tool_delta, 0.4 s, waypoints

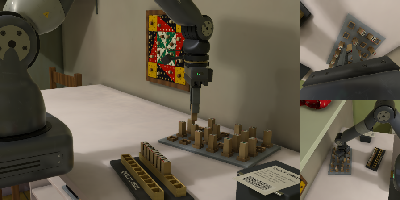R 129 241 997, 0 100 0, -6 0 100, 15. Base. Camera 351, 0 21 98, 100 -1 0

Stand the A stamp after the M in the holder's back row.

R533407499500500431485 B500500500
